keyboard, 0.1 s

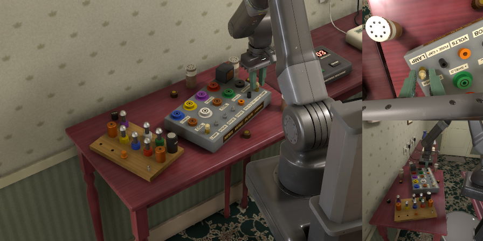R 212 1147 1598, 0 100 0, -86 0 -52, 24. Camera 2025, -2 63 78, 100 3 0

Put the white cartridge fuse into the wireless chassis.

> r7
